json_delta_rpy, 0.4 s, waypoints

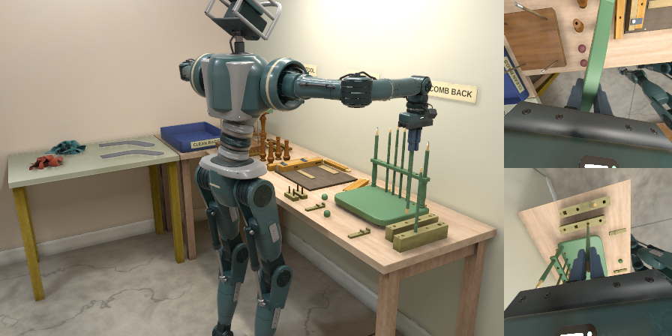R 307 -563 330, -1 1 -100, -96 27 1, 8. L 453 485 344, 1 -1 -100, -56 -83 0, 19. Base. Camera -1093 -1320 765, 63 71 -31, 74 -67 -3

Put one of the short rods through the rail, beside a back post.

{"right": {"position": {"x": 42.9, "y": 52.9, "z": 53.2}, "rotation": {"roll": -0.8, "pitch": 0.4, "yaw": 0.0}, "grip": 0.00}, "left": {"position": {"x": 0.2, "y": 0.3, "z": 0.1}, "grip": 0.00}, "base": {"forward": 0.0, "left": -0.2, "turn_left": 0.0}}
